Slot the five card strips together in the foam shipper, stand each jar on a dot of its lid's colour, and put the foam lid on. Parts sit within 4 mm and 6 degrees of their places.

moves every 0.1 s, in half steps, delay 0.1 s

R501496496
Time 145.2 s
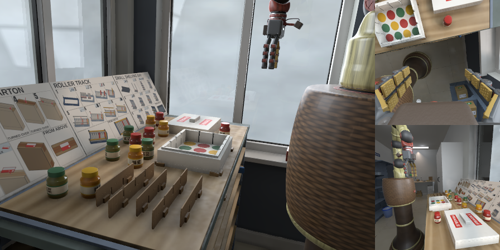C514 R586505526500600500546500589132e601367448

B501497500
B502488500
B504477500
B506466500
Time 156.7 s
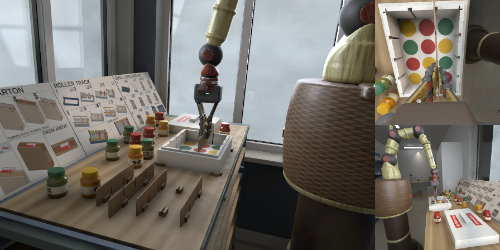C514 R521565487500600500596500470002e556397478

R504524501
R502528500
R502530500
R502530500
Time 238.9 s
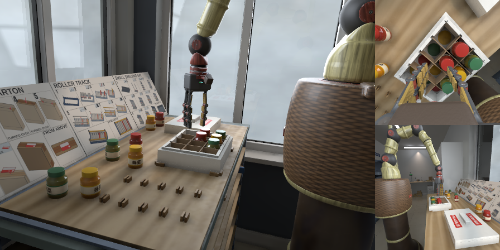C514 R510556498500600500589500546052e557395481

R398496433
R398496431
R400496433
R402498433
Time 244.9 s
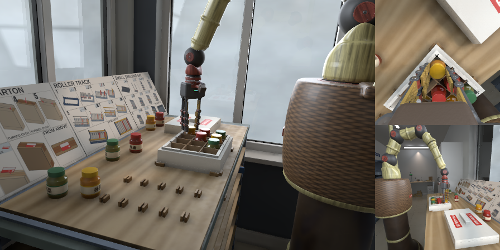C514 R509567523500600500589500546039e554406498

R504500499498500500500
hold
hold
R502496500500500500500
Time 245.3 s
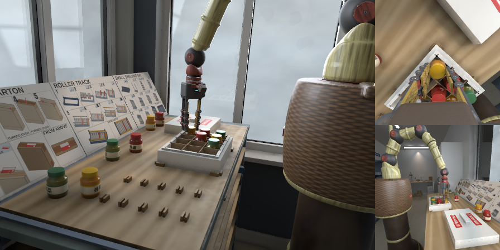C514 R509567523500600500589500546039e554407498

hold
hold
hold
R502498500500500500512
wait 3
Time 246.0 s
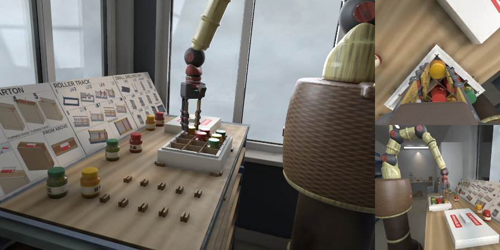C514 R509567523500600500589500546039e554407498

hold
hold
R504496501
hold
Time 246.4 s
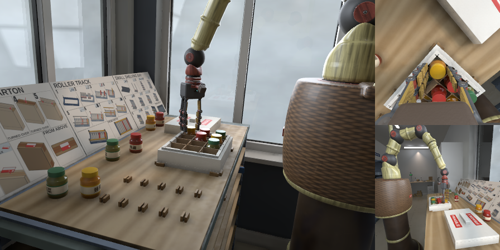C514 R508567523500600500589500546052e554407498

R504494499
R502480500
R502460500
R489448495
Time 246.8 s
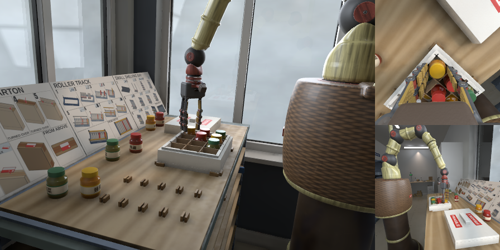C514 R509567523500600500589500546052e555406498

R470448486500500500508
R438462474
R408478464
R391492456
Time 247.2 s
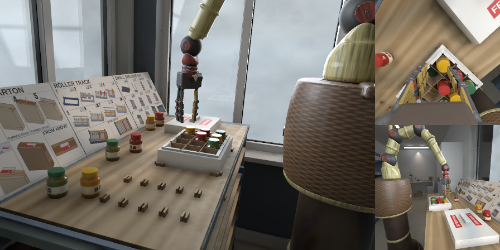C514 R502556520500600500589500546052e555401494

R385496453
R387496453
R389496455
R395502458
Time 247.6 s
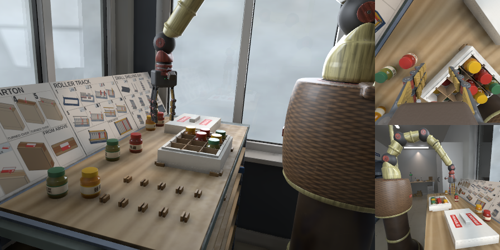C514 R480556512501600500589499546060e544408487

R406512462
R434522473
R464526485
R487518496
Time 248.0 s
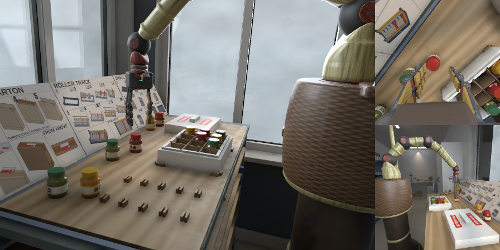C514 R457559502501600500589499546060e534420482

hold
hold
hold
hold
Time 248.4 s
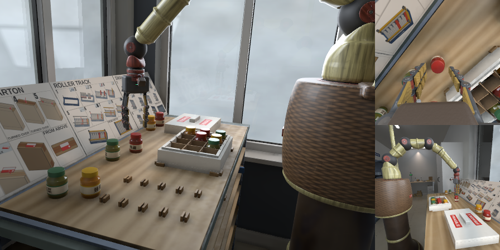C514 R455561502500600500589500546060e533422482

hold
R502518500
R502536500500500500492
R504542499
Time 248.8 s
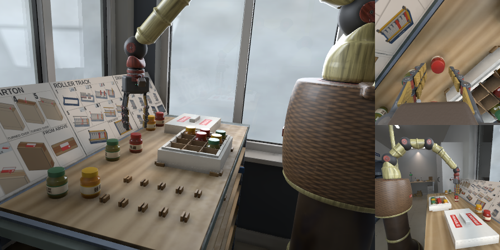C514 R455563502500600500589500546060e532424482

R502530502500500502472
R504514499
R506504499
hold
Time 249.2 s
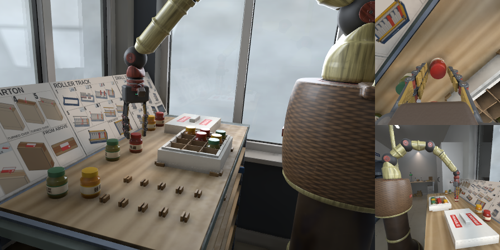C514 R455571502500600500589500546050e530429483

hold
hold
R502472502
R502446502
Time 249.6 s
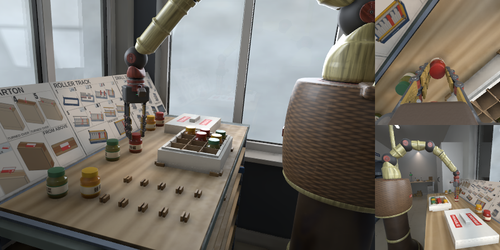C514 R455571501500600500589500546039e530429483

R500414502500500500490
R506398499
R514400496
R529418488
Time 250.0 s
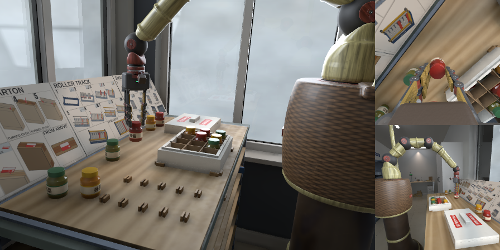C514 R455556501500600500589500546039e534418482

R555444476
R576464467
R592482461
R597490458
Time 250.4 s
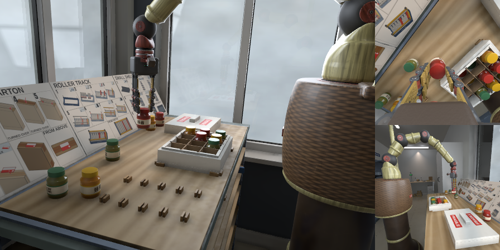C514 R465544497499600500589500546039e543404478

R599496456
R597496456
R597496458
R597494458
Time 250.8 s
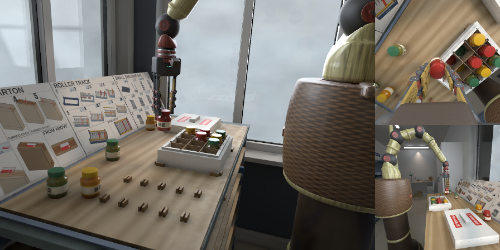C514 R486543487499600500589501546039e553394474

R597494458
R597496456
R597498458
R595502459
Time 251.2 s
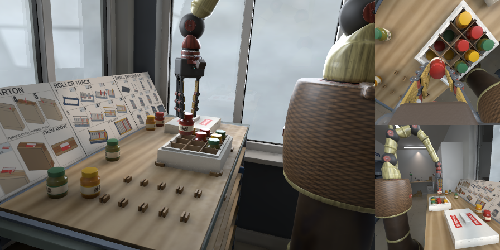C514 R506543478499600500589500546039e563386469

R582514465
R563526473
R537534487
R516532496
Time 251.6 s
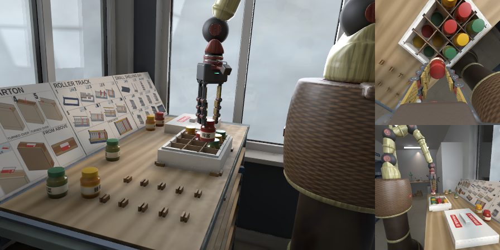C514 R523547470500600500589500546039e568384465

R504518501
R504502501
hold
hold
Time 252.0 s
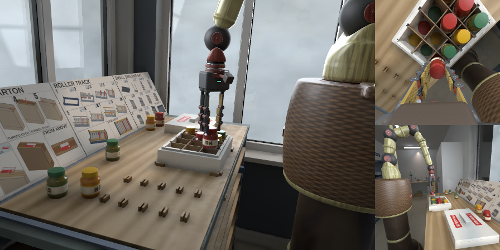C514 R524552470500600500589500546039e565387465

hold
hold
R498512500
R498526500
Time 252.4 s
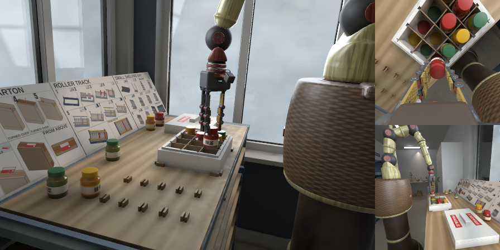C514 R525552470500600500589500546039e565386465

R500534500
R502536500
R504540501
R504542501
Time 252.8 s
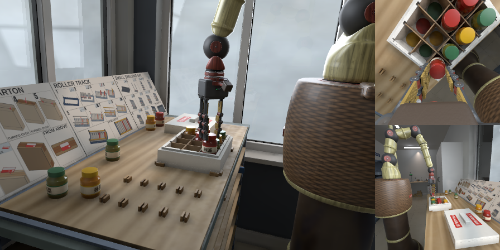C514 R524558470501600500589499546039e560392466

R504534501
R504520499
R502506500
hold
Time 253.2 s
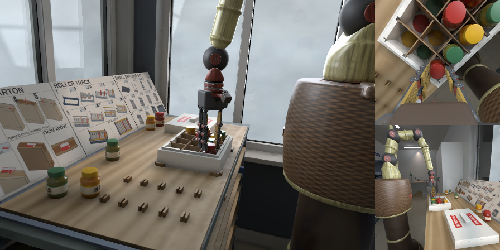C514 R524567470500600500589500546039e556398466

hold
R502496500
hold
hold
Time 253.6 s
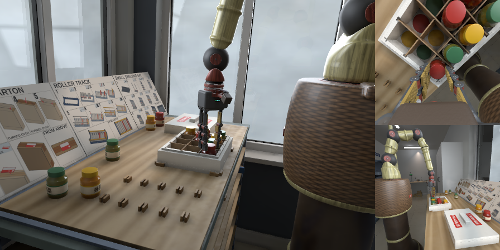C514 R524567470500600500589500546039e555398466

hold
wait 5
R502498502500500500512
hold
hold
